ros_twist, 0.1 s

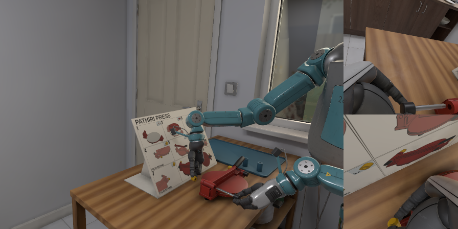R 548 -198 63, 28 80 -52, -44 -38 -81, 4, tips 16 34 124, 16 61 125, 7 45 62. L 439 -46 59, 36 -76 -54, -73 -59 34, 6, tips 15 -32 124, 15 -61 126, 7 -45 63. Base. Camera 784 576 466, -18 -96 -21, -98 17 4

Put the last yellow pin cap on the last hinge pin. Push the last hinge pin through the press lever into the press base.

right_twist: {linear: {x: 0.000, y: 0.000, z: 0.000}, angular: {x: 0.00, y: 0.00, z: 0.00}}
right_gripper: {position: 0.000}
right_thumb: {thumb_x: 0.000, thumb_y: 0.000, thumb_z: 0.000}
right_index: {index_x: 0.000, index_y: 0.000, index_z: 0.000}
right_middle: {middle_x: 0.000, middle_y: 0.000, middle_z: 0.000}
left_twist: {linear: {x: 0.002, y: -0.013, z: -0.005}, angular: {x: 0.00, y: 0.00, z: 0.00}}
left_gripper: {position: 0.000}
left_thumb: {thumb_x: 0.000, thumb_y: 0.000, thumb_z: 0.000}
left_index: {index_x: 0.000, index_y: 0.000, index_z: 0.000}
left_middle: {middle_x: 0.000, middle_y: 0.000, middle_z: 0.000}
cmd_vel: {linear: {x: 0.000, y: 0.000}, angular: {z: 0.00}}
